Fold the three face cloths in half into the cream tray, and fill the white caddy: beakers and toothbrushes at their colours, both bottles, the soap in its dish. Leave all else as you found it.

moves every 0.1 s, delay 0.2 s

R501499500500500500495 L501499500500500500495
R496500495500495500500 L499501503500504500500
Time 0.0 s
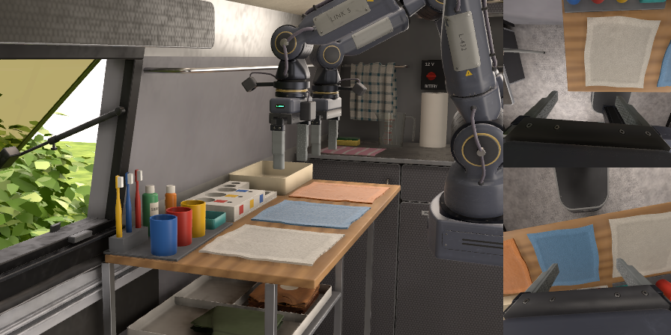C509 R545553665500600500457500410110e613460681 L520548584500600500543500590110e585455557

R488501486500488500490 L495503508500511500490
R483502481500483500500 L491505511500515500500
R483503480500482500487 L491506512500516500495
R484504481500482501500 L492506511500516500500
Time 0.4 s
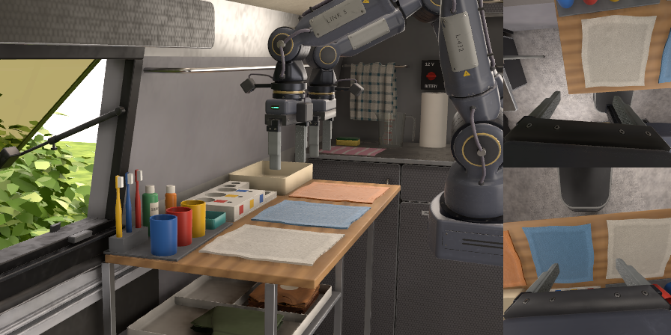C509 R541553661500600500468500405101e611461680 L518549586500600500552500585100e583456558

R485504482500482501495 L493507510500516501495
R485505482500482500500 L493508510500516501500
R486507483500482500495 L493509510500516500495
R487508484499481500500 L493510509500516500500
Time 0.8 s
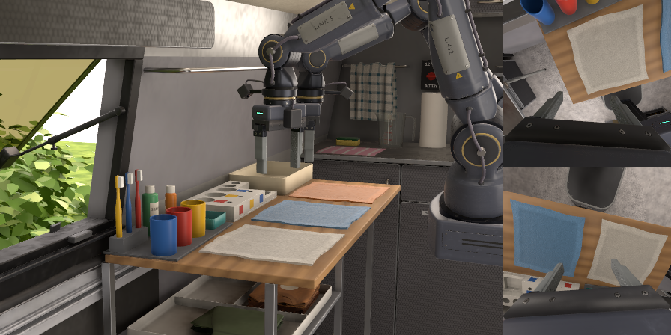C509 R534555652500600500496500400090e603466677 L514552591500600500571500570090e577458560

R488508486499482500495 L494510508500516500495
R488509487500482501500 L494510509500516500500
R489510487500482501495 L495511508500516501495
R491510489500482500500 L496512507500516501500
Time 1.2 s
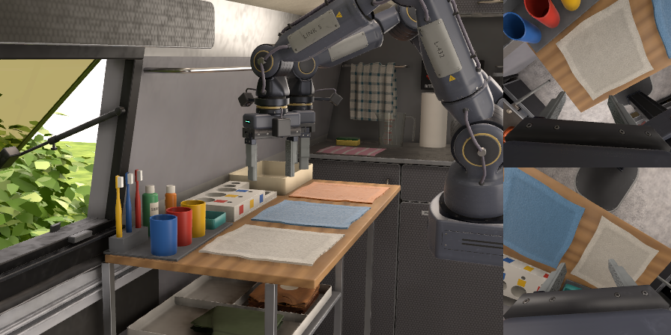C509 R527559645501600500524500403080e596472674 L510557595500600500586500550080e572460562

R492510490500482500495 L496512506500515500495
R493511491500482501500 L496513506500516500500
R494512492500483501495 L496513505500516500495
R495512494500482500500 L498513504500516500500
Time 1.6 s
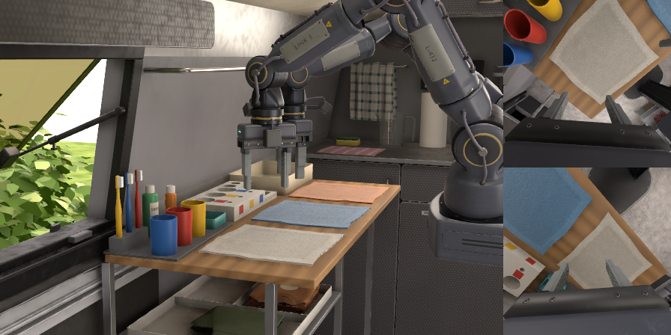C509 R522564640500600500550500413070e590478671 L508563597500600500596500528070e566463564

R496512495500482500495 L498514504500516500495
R498513496500482500500 L499514503500516501500
R499512498500482500500 L499514502500516501500
R501513500499485500500 L500515501500513500500
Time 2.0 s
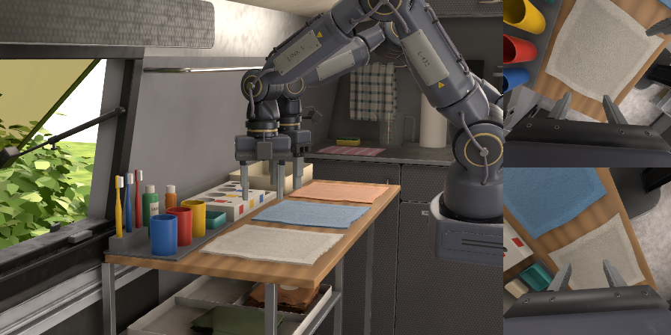C509 R520570637500600500571500430060e586483670 L506569599500600500600500503060e561466565

R501515500499488501495 L500516501500511500495
R501517500500491501500 L500517501500509500500
R501518500500492500500 L500519501500508500500
R502520501500492500500 L500520501500508500500
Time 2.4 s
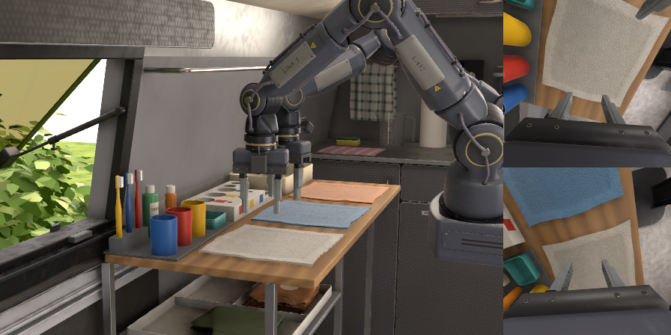C509 R520576637500600500585500447055e584486671 L505577600500600500599500484055e557469565

R502522501500491500495 L500521501500509501495
R502523500500491500500 L501522501500509501500
R502523500500492500500 L502523500500508500500
R502517500500494500500 L501516500500506500500
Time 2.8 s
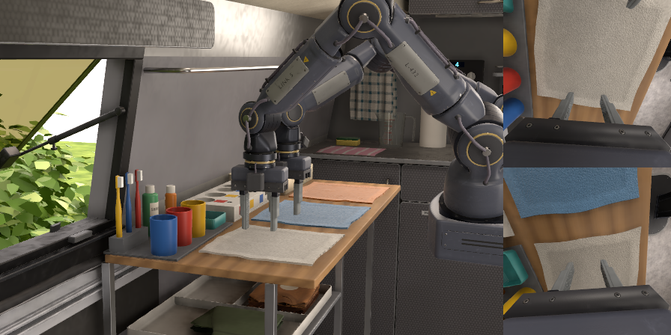C509 R520586637500600500591500458050e581491672 L505586600500600500596500471050e552473566

L501506500
hold
R501499501500500501500
hold
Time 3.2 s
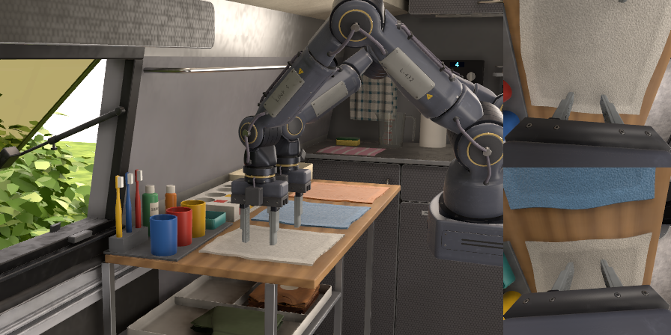C509 R520592637501600500594499465050e579495671 L505592600500600500593500464050e549477566

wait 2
R502498500
L502498501
R502498501
hold
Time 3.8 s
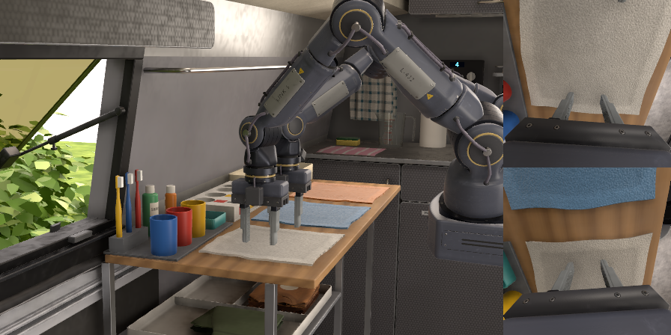C509 R520592637500600500594500465050e579494672 L505592600500600500594500465050e549477566

L501499500
hold
R501501500 L501500500
R502506500 L501505500
R502510500 L501510500
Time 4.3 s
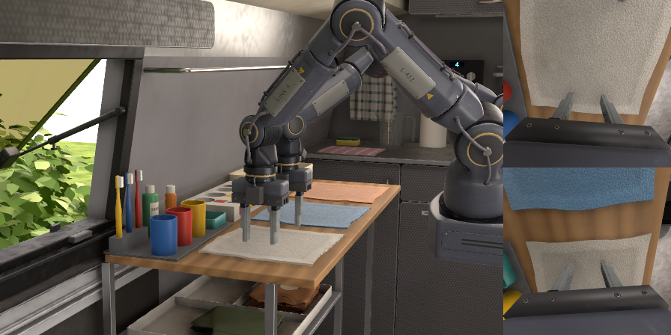C509 R520592637500600500594500465050e579494672 L505592600500600500594500465050e549477566

R502511500 L501511501
R502509500 L501508501501500500500
R501506501 L502505501
R501503501 L501503500
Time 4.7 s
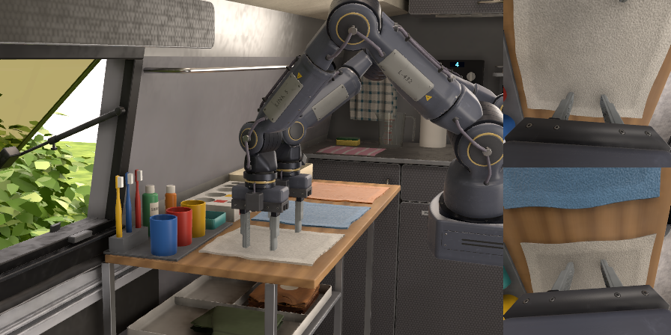C509 R520595637500600500594500465050e578496671 L505595600500600500594500465050e547479567

R501502501 L501502500
R501502501
L501502500
hold
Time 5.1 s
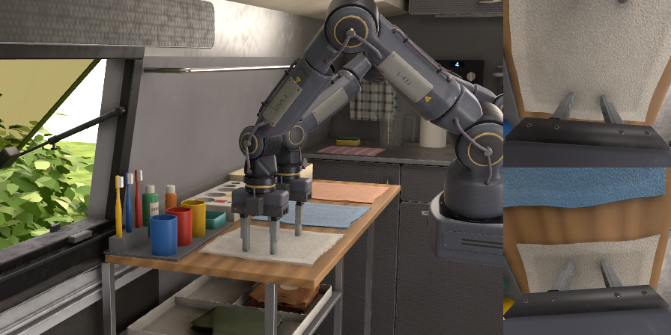C509 R520597637500600500594500465050e578497671 L505597600500600501594500465050e546480567

hold
R501502501500500500493 L502502500500500500493
hold
hold
R501502501500500500504 L501502500499500500504
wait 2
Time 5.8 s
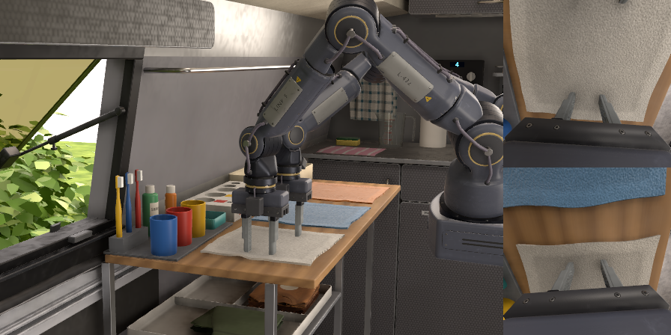C509 R520597637500600500594500465047e578497671 L505597600500600501594500465044e546480567

R502502500500500500494 L501501500500500500494
hold
hold
hold
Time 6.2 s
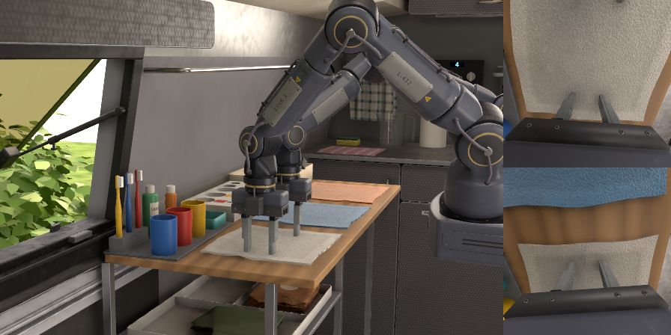C509 R520597637500600500594500465044e578497671 L505597600500600500594500465043e546480567

R502502501500500499494 L502502500500500500494
hold
hold
hold
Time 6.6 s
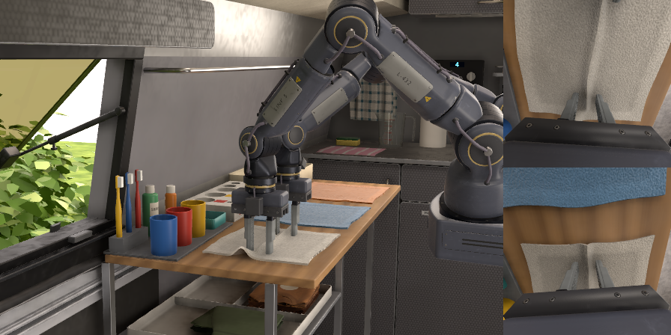C509 R520597637500600500594500465032e578497671 L505597600500600500594500465032e546480567

R502502501500500500493 L502502500500500500493
hold
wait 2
R502502500501500500494 L502501500500500500494
hold
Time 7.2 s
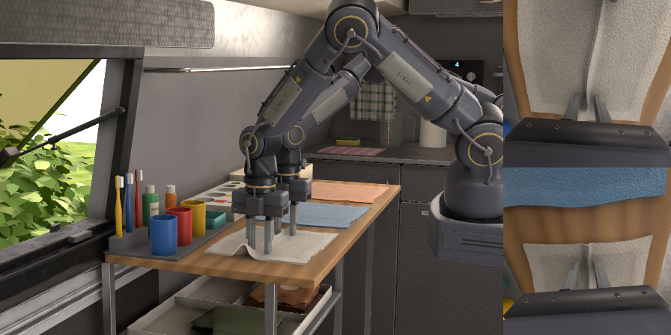C509 R520597637500600499594500465025e578497671 L505597600500600500594500465026e546480567

L501502500
hold
R502502501499500500495 L501501500500500500494
hold
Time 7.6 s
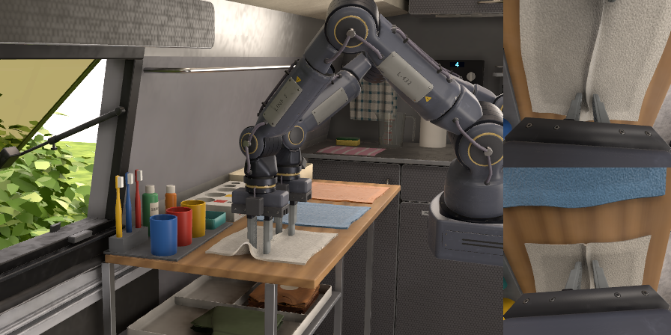C509 R520597637500600500594500465019e578497671 L505597600500600501594500465020e546480567

R502502501500500499497
L502502500
hold
R502502500500500500496 L502501500499500500494
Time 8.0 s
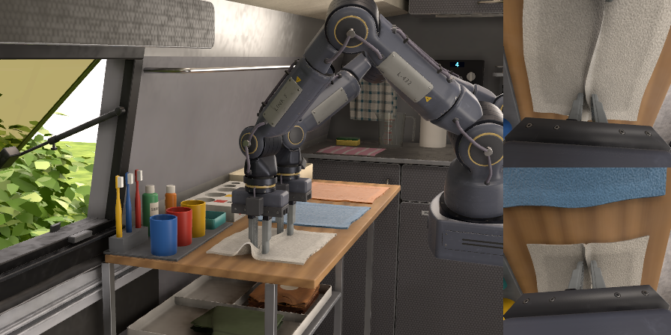C509 R520597637500600500594500465013e578497671 L505597600500600501594500465015e546480567

hold
R502502500500500500497 L502502500
hold
R501502501500500500495
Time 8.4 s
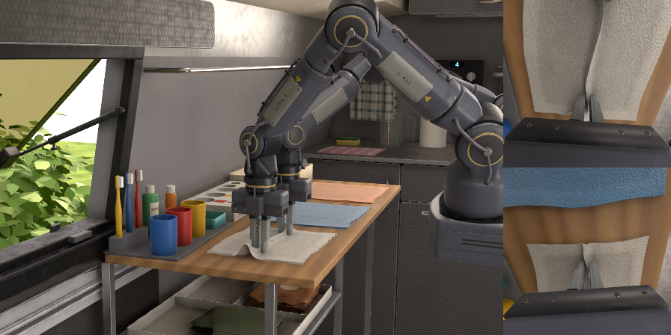C509 R520597637500600500594500465005e578497671 L505597600500600500594500465008e546480567

hold
hold
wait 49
R501497501 L502497500500500499500
R501492501 L502492500
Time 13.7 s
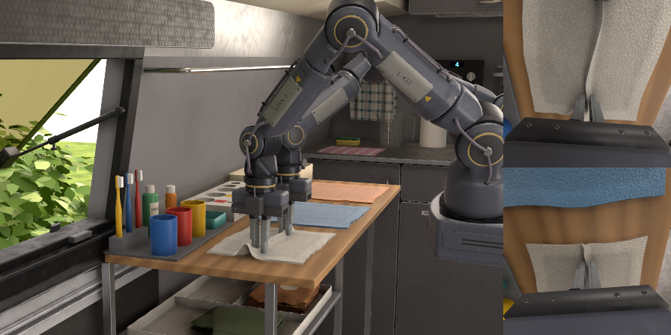C509 R520597637500600500594500465004e577497671 L505597600499600500594500465008e546480567

R501488501 L502488500500500500495
R502485501 L502485500
R502484501501500500500 L502484500
R501483500 L501483500
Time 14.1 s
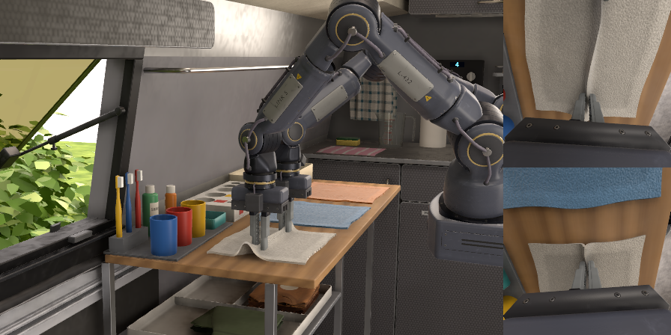C509 R520595637500600500594500465004e578495672 L505594600500600500594500465008e548478567

R500481500 L501482500
R500481501 L500481501
R500479501 L501479501
R501477501 L501477500
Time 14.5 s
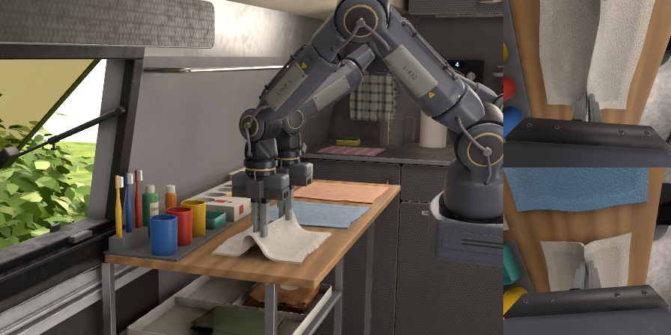C509 R520587637500600501594500465004e580492672 L505587600500600500594500465004e551475565

R501476500 L501476500
R500475500 L501475500
R501474501 L501474500
R501472501 L501472501
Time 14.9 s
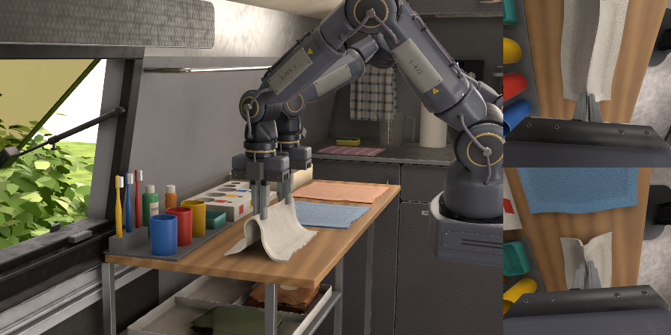C509 R520578637500600500594500465004e583488672 L505578600500600500594500465004e556471564

R500470501 L501470501
R500471501 L501471500
R501482500 L501482500
hold
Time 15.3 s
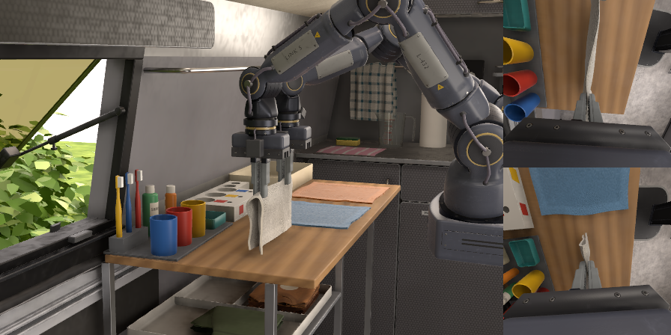C509 R519566637500600501594500465004e586483672 L505566600500600500594500465004e561467562

L500499501
hold
R501499501
hold
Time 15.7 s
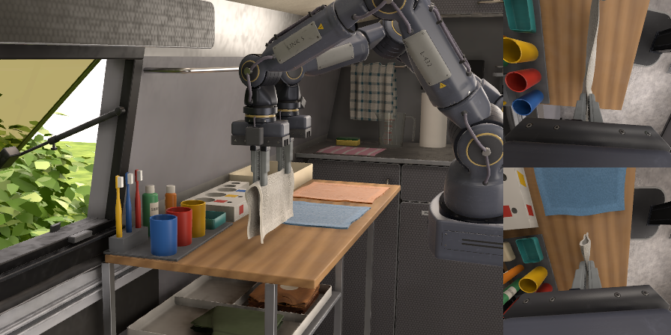C509 R519561637500600501594500465004e586482672 L505561600500600500594500465004e563465562

hold
hold
hold
hold
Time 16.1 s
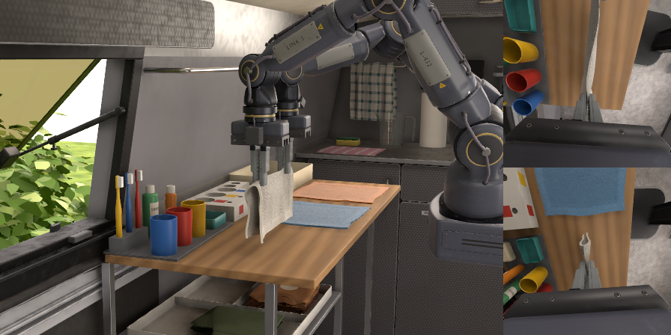C509 R519561637500600501594500465004e586482672 L505561600500600500594500465004e563465562

hold
L502499500
hold
hold
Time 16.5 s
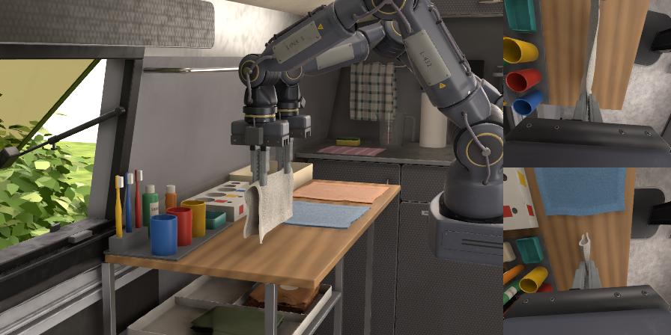C509 R519561637500600501594500465004e586482672 L505561600500600500594500465004e563465562

hold
hold
hold
hold
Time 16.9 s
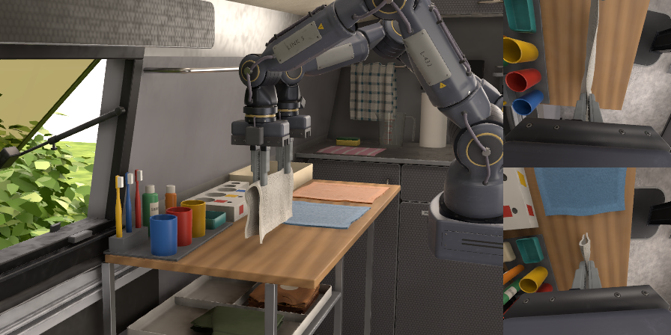C509 R519561637500600501594500465004e586482672 L505561600500600500594500465004e563465562

hold
hold
hold
hold
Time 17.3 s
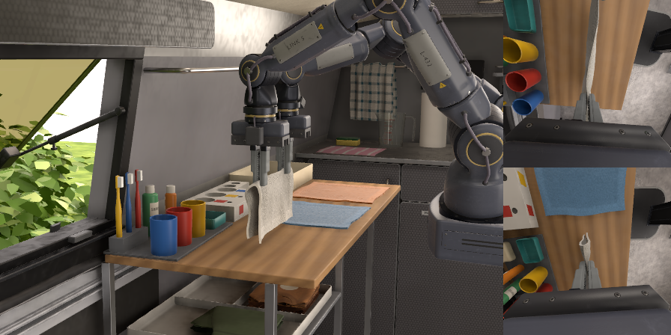C509 R519561637500600501594500465004e586482672 L505561600500600500594500465004e563465562

hold
hold
hold
hold
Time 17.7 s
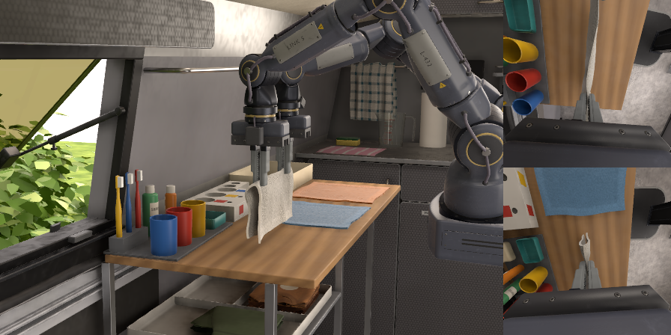C509 R519561637500600501594500465004e586482672 L505561600500600500594500465004e563465562

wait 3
B500495501
B501487502
B502477503
B502468503
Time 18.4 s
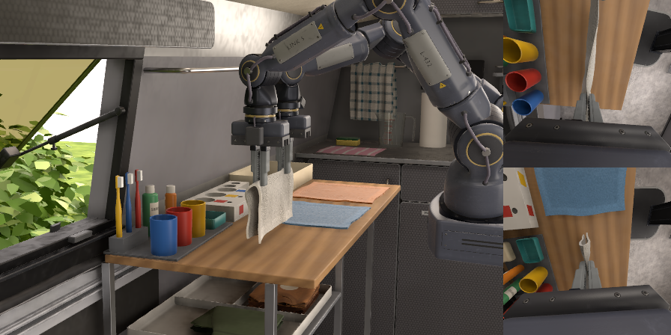C509 R519561637500600501594500465004e587482673 L505561600500600500594500465004e563465563

B503459504
B504451505
B504446506
B504441507
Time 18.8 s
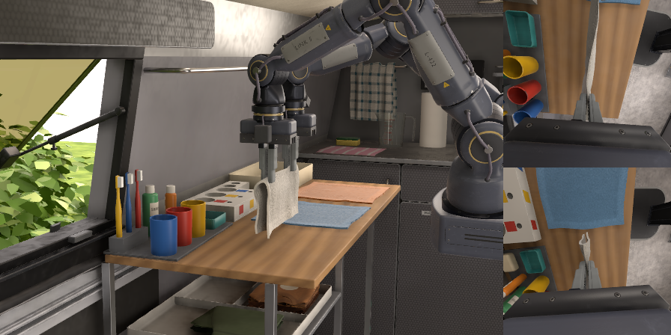C509 R524561649500600501594500466004e591482685 L510561611500600500594500466004e569465574

L501499500500500500500 B505437508
B505433508
B505433507
B505431508
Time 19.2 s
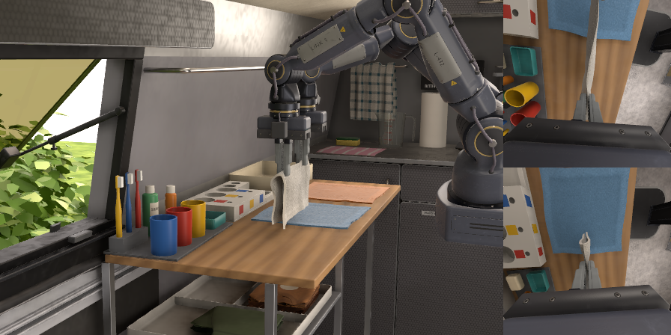C509 R533561670500600501595500468004e599482708 L520561632501600500595500468004e579465597

B505433508
B505438507
B504442506
B504446506
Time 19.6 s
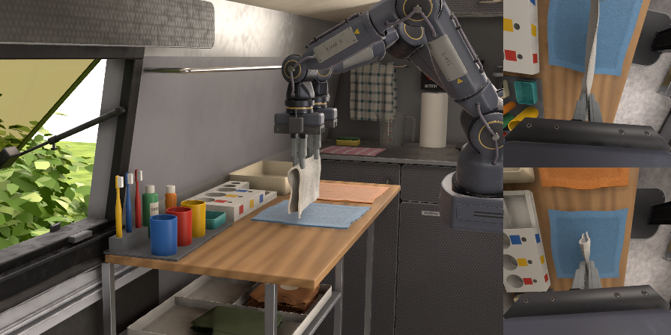C509 R542561696500600500595500470004e607482735 L530561658501600500595499470004e590465623

B503453506
B503460505
B503467504
B502477502
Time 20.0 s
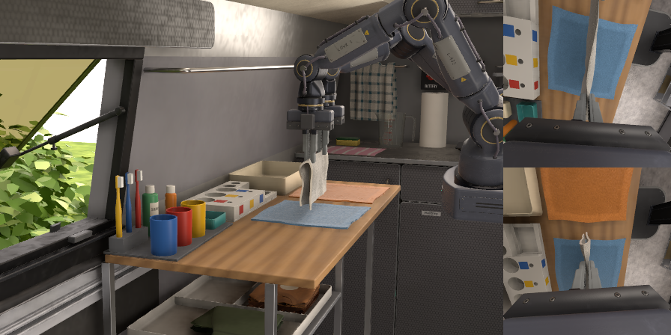C509 R549561716500600500596500472004e613482756 L538561678500600500596500472004e598465644

B501486501
hold
hold
B500500500
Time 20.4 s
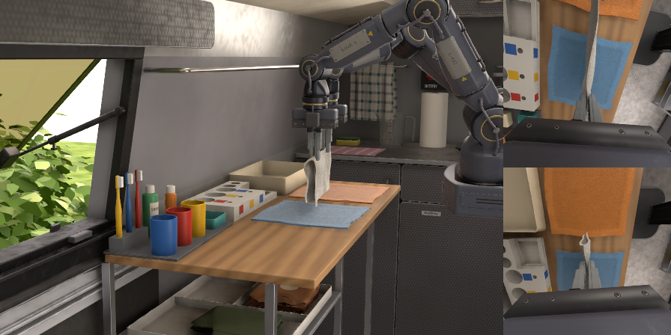C509 R552561726500600500596500473004e616482766 L541561688501600500596499473004e602465655

hold
hold
hold
hold
